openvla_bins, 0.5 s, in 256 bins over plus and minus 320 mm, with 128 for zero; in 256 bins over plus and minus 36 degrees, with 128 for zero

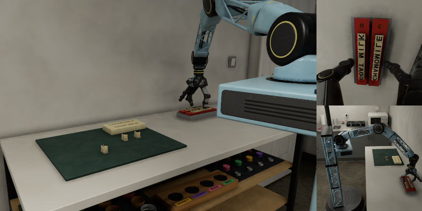R 243 -11 1555, 1 98 18, -62 -14 77, 82, tips 0 -54 176, 30 125 156, 0 51 178, -30 125 157. Base. Camera 395, 2 -98 -21

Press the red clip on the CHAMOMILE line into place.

128 138 130 125 129 124 138 128 128 128 128 128 128 128 128 128 128 128 128 128 128 128
